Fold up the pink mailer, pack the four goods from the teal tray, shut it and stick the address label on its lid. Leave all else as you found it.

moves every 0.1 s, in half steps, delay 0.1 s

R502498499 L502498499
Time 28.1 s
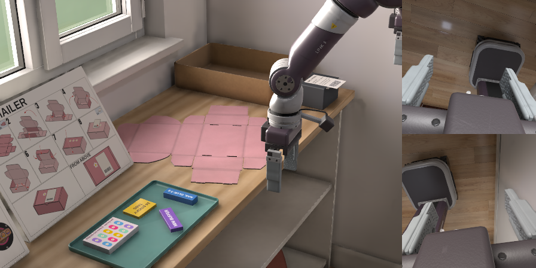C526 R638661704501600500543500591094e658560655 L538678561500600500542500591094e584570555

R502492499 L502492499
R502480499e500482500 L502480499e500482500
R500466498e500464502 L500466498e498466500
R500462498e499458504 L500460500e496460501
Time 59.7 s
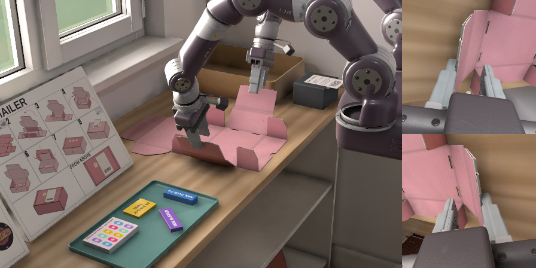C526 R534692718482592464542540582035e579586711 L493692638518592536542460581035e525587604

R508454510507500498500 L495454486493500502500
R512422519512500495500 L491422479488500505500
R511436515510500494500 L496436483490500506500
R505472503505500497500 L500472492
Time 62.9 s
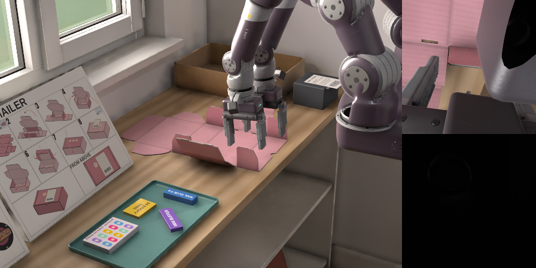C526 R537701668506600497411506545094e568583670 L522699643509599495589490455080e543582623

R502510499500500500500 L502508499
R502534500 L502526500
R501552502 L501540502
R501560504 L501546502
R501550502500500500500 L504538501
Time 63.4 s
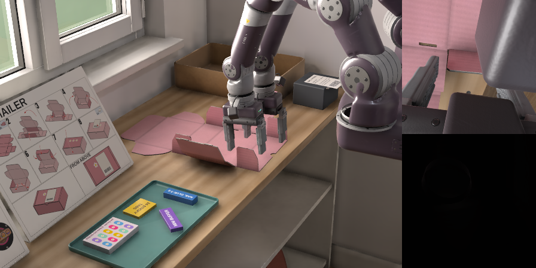C526 R537709668506600497411507545094e563591670 L522705643509599495589489455080e541587626

R504534499 L502522500500500500500
R505522497 L502510500
R504520499 L500506502
R504522499 L497506503
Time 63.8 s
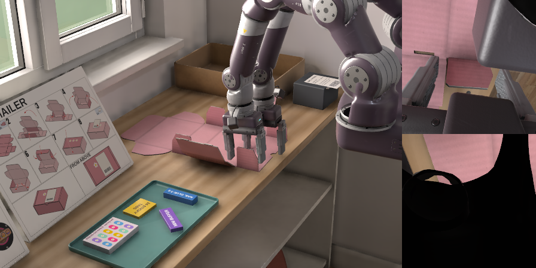C526 R537715668505600497411506546093e561595670 L523710643509599495589489455080e540590627

L488504505
L484500506498500493500
L485494509490500481500
L485488509487500476500
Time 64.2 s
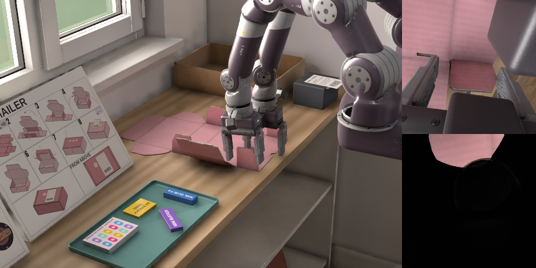C526 R537715668503600498411503546093e562595670 L521710644513599493588485455080e537593628

L479480511489500479500
L469476515
L462470519503498505500
R509518498 L457468522508500516500
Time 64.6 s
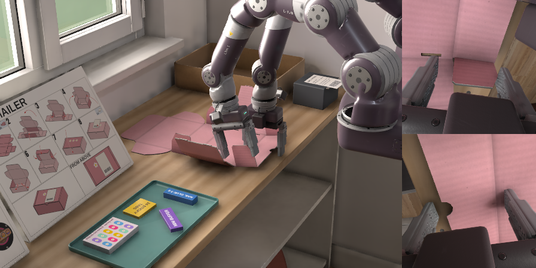C526 R537715668502600499411502546093e562595670 L517706646525596487585471456081e534595628

L450472527511500521500
L448482528511500521500
L443492529512500519500
L448506526508500516500
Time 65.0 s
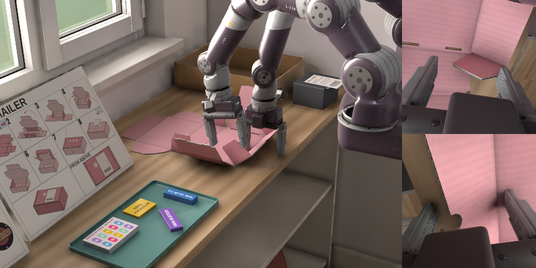C526 R537716668502600499411502546094e561595669 L509700651514599493588484455081e535591627

L453516523507500514500
R508508500 L465522516507500512500
R506490500
R489484510499498496500 L498518500
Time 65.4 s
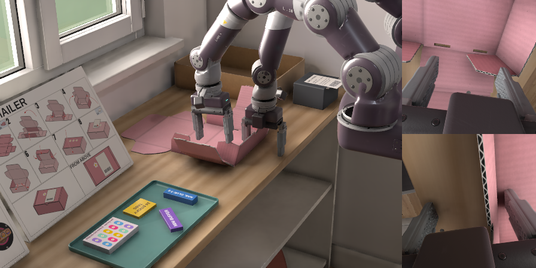C526 R537715668503600498411503546094e562594670 L500700655508600497589492455079e533593628

R460488529504498509500
R457498533507500514466 L507514496501500504500
R477504517504500509500
hold
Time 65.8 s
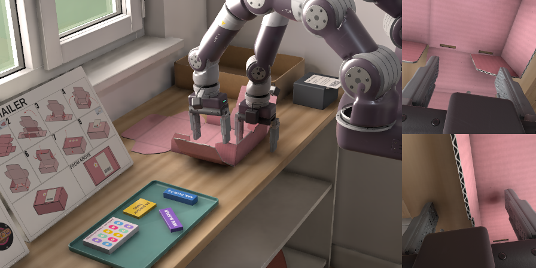C526 R530714673498600501411497545071e561595672 L499700655507600497589493455079e533593628

R500500500
hold
R500500500500500500460
R500500498500500500460
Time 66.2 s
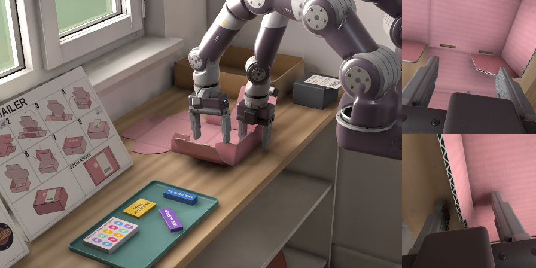C526 R530715674497600501411497545030e561595672 L499700655507600497589493455079e533593628

R500498498500500500470
hold
hold
hold
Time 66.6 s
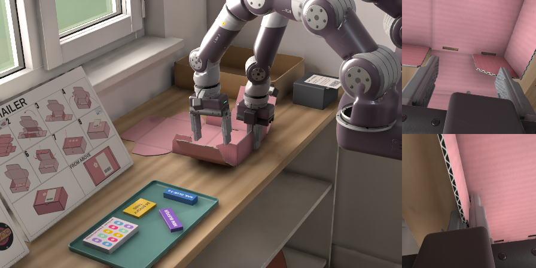C526 R530715673497600501411497545007e561595672 L500701655507600497589493455080e533593628

R502500500 L505508497
R502508500 L505498497
R502516500 L500486498
R502518500 L485474509502500507500
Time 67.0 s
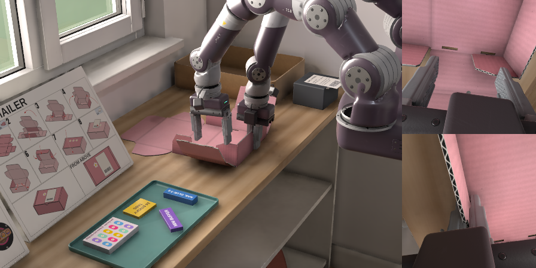C526 R530715673496600501411496545007e561595672 L500700655506600497589493455080e534592627

L465472518504500509500
L443486531505500512500
L427500538507500514500
L420506542508500516500
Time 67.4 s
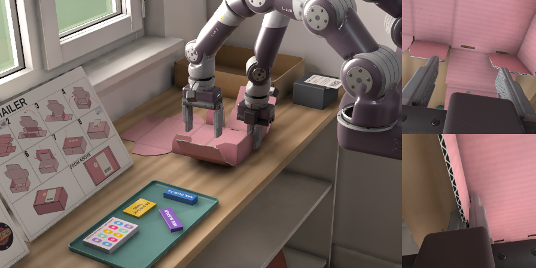C526 R530715673496600501411496545007e561595672 L489697660498600501589502455080e532595628

L424506539508500516500
L453504525
L481500510503500505500
hold
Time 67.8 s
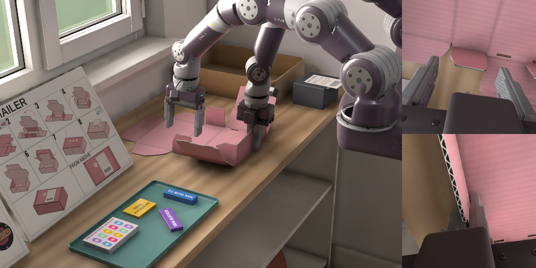C526 R530715673497600501411496545007e561595672 L479697665491600504589510455080e529600630

L500500500
hold
hold
L500500502
L497502503
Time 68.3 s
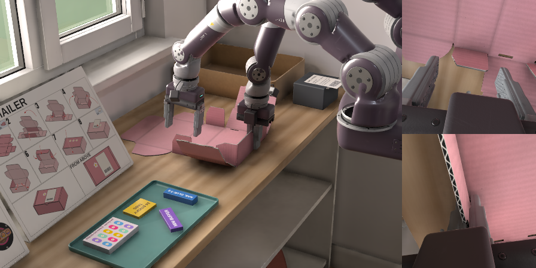C526 R530715673497600501411496545007e561595672 L479697665491599504589510455080e529600629

hold
hold
L500506500
L501534496500498500500
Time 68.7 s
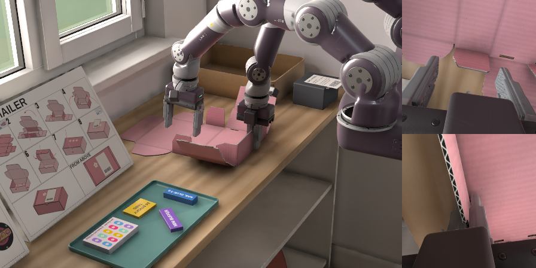C526 R530715673497600501411496545007e561595672 L479698666491599505589510455080e529601630

L501562494
L502564492
L503548495
L508524494
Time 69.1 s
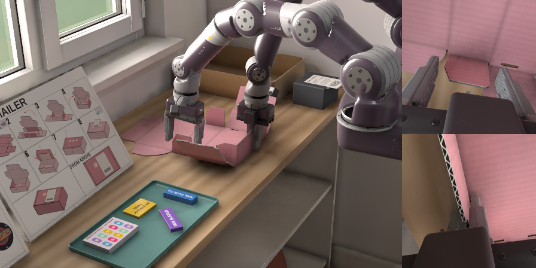C526 R530715673497600501411496545007e561595672 L479710664491600504589510455080e527609631

L514508493501500502500
L514498493507498514500
L514492493511498523500
L521486491511500523500
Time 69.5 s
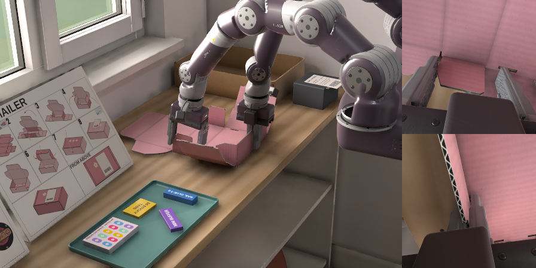C526 R530715674497600501411497545007e561595672 L481710663481598509588521457081e530604630

L526478488507502514500
L533474483499502496500
L535472482489500479500
R502518500500502500500 L540476481481500467500
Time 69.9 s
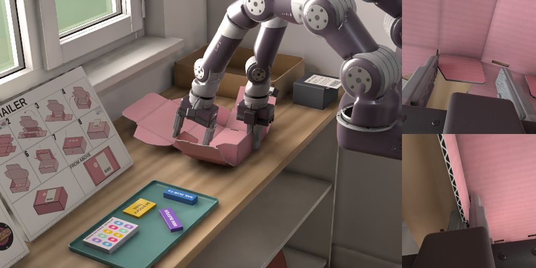C526 R530715673497600501411497545007e561595672 L485704661479597510587523457082e533596628

L540480481481500462500
L543484478481500462500
L547488475482500465500
L549498475487500476500
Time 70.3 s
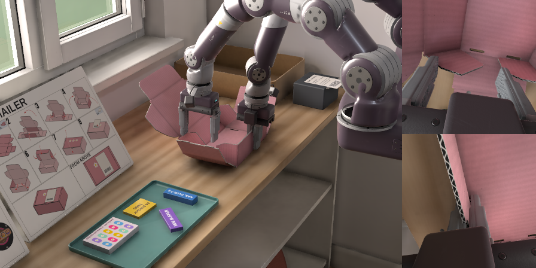C526 R530715673497600501411496545007e561595672 L493699658502600499590498456081e532595628

L547510475494500490500
L543520478500502500500
L535526482503500505500
L524526487503500505500
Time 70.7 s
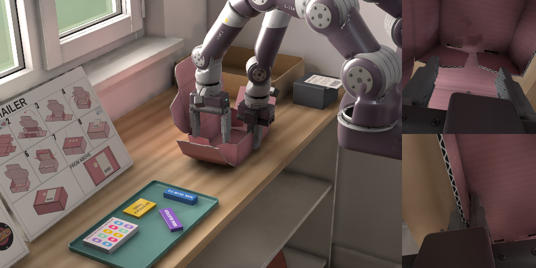C526 R530715673496600502411496545007e561595672 L500700654500600500590500456079e535590627

L515524491
hold
hold
hold
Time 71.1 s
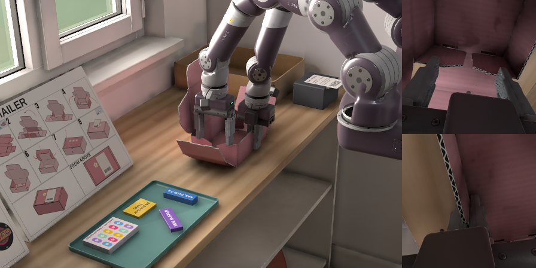C526 R530715673496600502411496545007e561595672 L501700654499600501590501456078e536590626

R500510500499500498517
R500494500
R500450500
R498404501500504500497
R500398510500520500500
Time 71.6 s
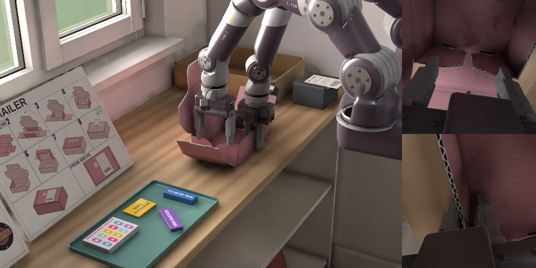C526 R530708674497600501411496545022e565587672 L501700654500600501590501456079e536589626

R499424520499538498495
R500450533497560497500
R498468543497574497494
R499476547499580498500
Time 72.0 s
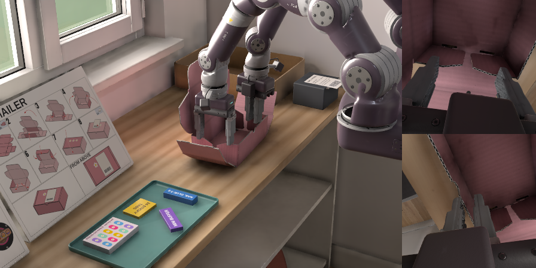C526 R530694679497600501430497571010e570579676 L501700654500600500590500456079e536589626

R499480547499582498500
R499480545499582498500
R499478545499582498490
R499478545498580500500
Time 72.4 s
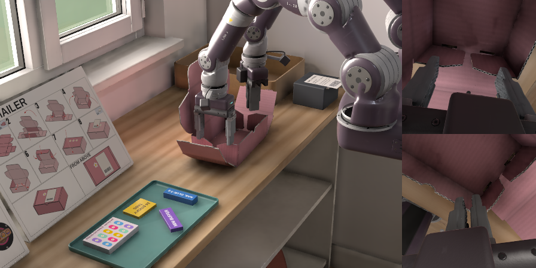C526 R530689689499600501483499598000e572578681 L502700654500600500590500456079e536589626

R501480548499576504500
R506478559506558526500
R515476572515536549500
R522474578522524561500
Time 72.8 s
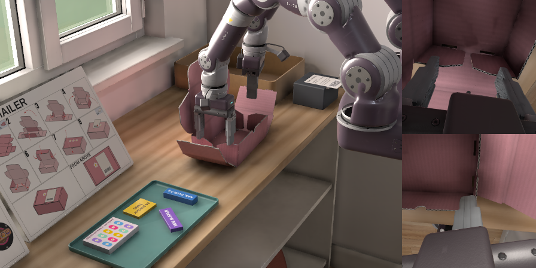C526 R530685700487599504530500595000e580572686 L501700654500600500590500456079e536589626

R523474580526522562500
R522474580530522561500
R523476584529520557500
R512496575
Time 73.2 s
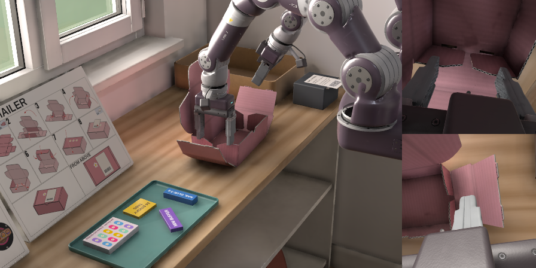C526 R535680716449582525545501589000e590571690 L502700654500600500590500456079e536590626

R498520565503498503500
R489534563497494489500
R488532557495494486500
R493520537496496491500
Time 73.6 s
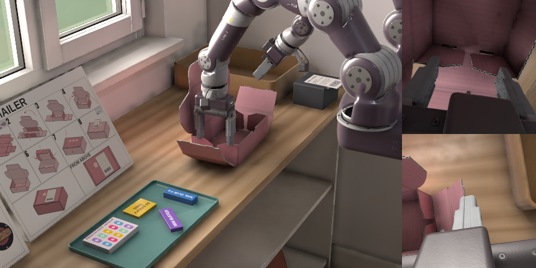C526 R534684731446580527546501589000e588576700 L502700654500600500590500456079e536589626

hold
hold
hold
hold
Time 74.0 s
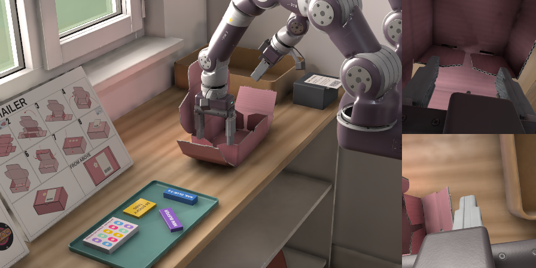C526 R534686734448582525544501590000e587577701 L502700654500600500590500456079e536590626

hold
R498500500
R496502499
hold
hold
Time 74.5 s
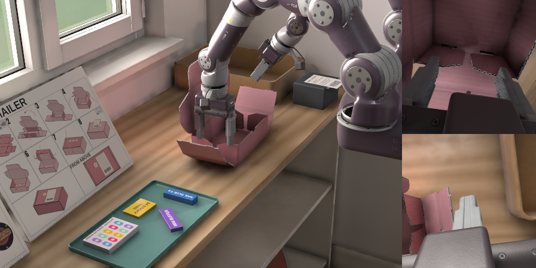C526 R534686734448582525544500590000e587577701 L502700654500600500590500456079e536589626

hold
R496526493500500498500
R491548485
R486534472
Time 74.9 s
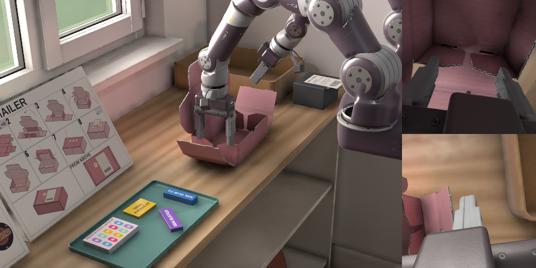C526 R533691733449582525544500590000e584581702 L502700654500600500590500456079e536590626

R481500460
R479480453
R475478451498498501510
R474482448491498504506
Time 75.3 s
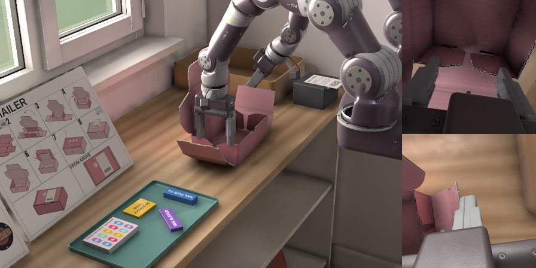C526 R528689724448582525544501590010e582579696 L502700654500600500590500456079e536590626

R474488448486500507503
R475498451479500511500
R477510453474498514535
R477520451474498512500
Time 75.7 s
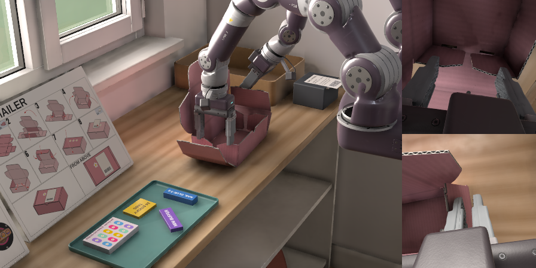C526 R523689714443581514544516589043e580579694 L502700654500600500590500456079e536590626

R477526451479500509515
R482532456
R485534468498498500500
R488532472505498497500
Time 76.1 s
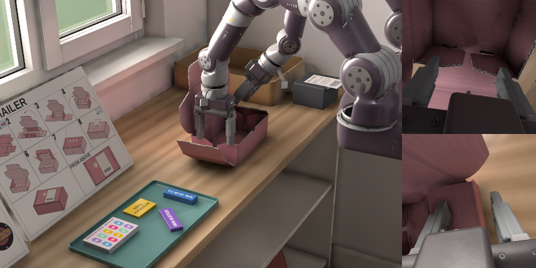C526 R519695705440579507543525587058e575584692 L502700654500600500590500456079e536589626

R491532479509500496500
R495534486516500492500
R500538494521500489491
R500540498524498487500
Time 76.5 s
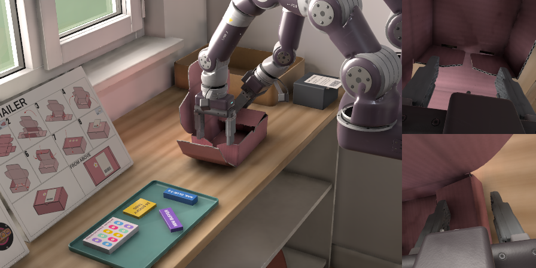C526 R518702702443581515544514589056e571590687 L502700654500600500590500456079e536589626

R502540500524500487500
R503542503517500490493
R505538505512500493500
R507524514518500492497
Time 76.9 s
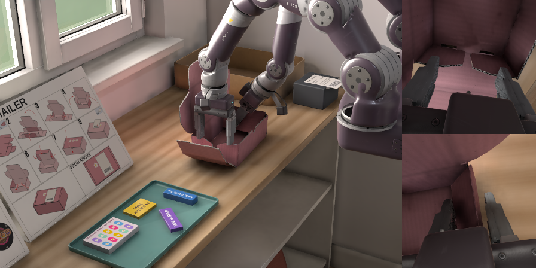C526 R518710703448582525544500590043e566597684 L502700654500600500590500456079e536589626

R511512521524500487493
R510506517519500490500
hold
R505502505502502499500
